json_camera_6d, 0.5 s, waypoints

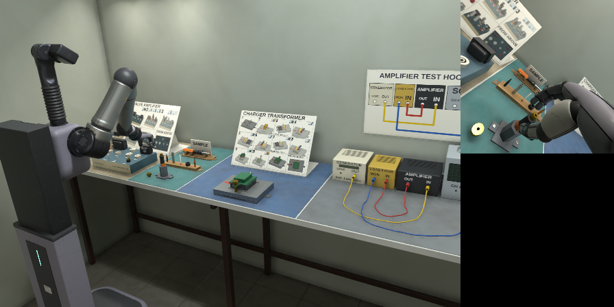R -406 -27 1873, 14 81 57, 57 -54 62, 34, tips 12 15 105, 20 62 105, 6 63 106, -9 33 55. Base. Camera 766, -6 -94 -35
{"arm": {"position": [-0.406, -0.027, 1.873], "rotation": [-0.809, -0.242, 0.536, 0.572, -0.539, 0.619], "gripper": 0.034, "thumb": [0.012, 0.015, 0.105], "index": [0.020, 0.062, 0.105], "middle": [0.006, 0.063, 0.106], "ring": [-0.009, 0.033, 0.055]}, "base": [0.000, 0.000, 0.000]}

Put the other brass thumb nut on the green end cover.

{"arm": {"position": [-0.421, 0.070, 1.939], "rotation": [-0.912, -0.107, 0.395, 0.402, -0.416, 0.815], "gripper": 0.034, "thumb": [0.012, 0.016, 0.105], "index": [0.020, 0.062, 0.105], "middle": [0.006, 0.063, 0.106], "ring": [-0.008, 0.034, 0.055]}, "base": [0.000, 0.000, 0.000]}
